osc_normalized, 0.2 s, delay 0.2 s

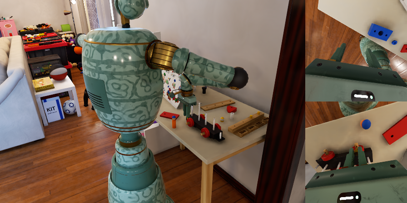R 282 -167 86, 0 0 -100, 26 96 0, 13. L 319 373 181, 0 0 -100, 1 -100 0, 62. Base. Camera -612 -880 711, 61 67 -43, 72 -69 -6

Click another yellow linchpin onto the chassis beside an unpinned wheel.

[0.012, -0.002, -0.061, 0.000, 0.000, 0.000, 0.99, 0.000, 0.000, 0.000, 0.000, 0.000, 0.000, -0.12, 0.000, 0.000, 0.000]
